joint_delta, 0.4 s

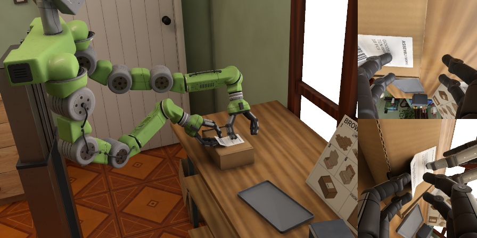R joints -45 -5 47 63 -16 -83 66, 588 88 886, 80 -7 -60, 61 11 79, 17, tips 18 -17 146, 18 17 147, -18 16 147, -18 -17 147. L joints 2 53 17 21 63 -105 -140, 709 101 879, 8 -49 -87, 99 16 -1, 77, tips 18 46 147, 18 -47 147, -18 -45 147, -18 45 146. Torso joints 672. Base. Camera 341 -1528 1842, 5 88 -46, 99 -10 -8

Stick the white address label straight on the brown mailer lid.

R501507497494500503499501t500500500i500500500m500500500r500500500 L500497496505495510490482t500500500i500515500m500500500r500500500 B500500500
